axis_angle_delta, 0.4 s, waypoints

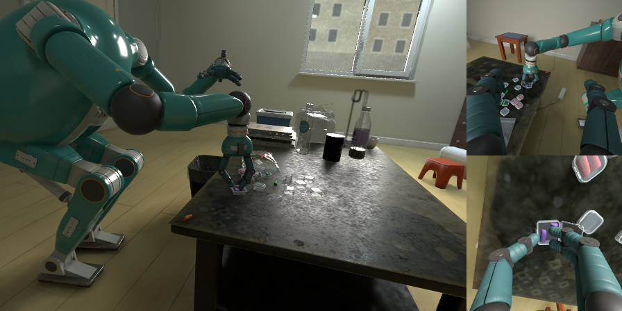R 592 -153 32, 6 2 -100, 96 26 6, 14, tips 0 -16 145, 12 15 146, -12 15 146. L 502 149 326, 4 -97 -24, -100 -5 4, 126, tips 0 75 145, 12 -74 147, -12 -74 147. Camera 577 -879 337, 0 96 -29, 100 2 7

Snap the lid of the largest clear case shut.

right position: -0.1 0.0 1.5; rotation: 0.26 -0.97 0.00 2.5; gripper: 5.9; thumb: 0.0 -2.5 0.0; index: 0.0 2.6 0.0; middle: 0.0 2.6 0.0
